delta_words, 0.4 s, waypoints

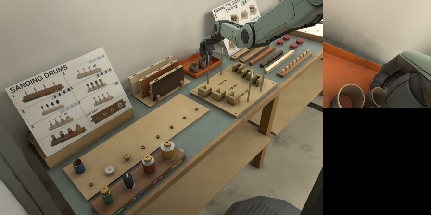R 201 772 1393, 0 100 2, -34 -2 94, 32, tips 20 31 149, 31 81 150, 8 82 150, -14 51 68. Base. Camera 815, -6 63 77, 100 9 0

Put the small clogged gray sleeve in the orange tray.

R up 33 open 15t500492500i500507500m500507500r500499505 B500500500
